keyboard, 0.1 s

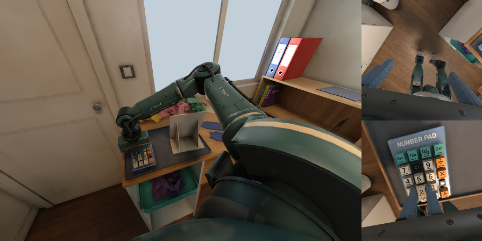R -183 444 339, 0 100 -1, 93 0 36, 18. L -375 168 21, 0 100 0, 67 0 74, 110. Base. Head -48 36. Camera 503, 0 59 81, 100 0 0

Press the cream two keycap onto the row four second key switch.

R> f1 x3
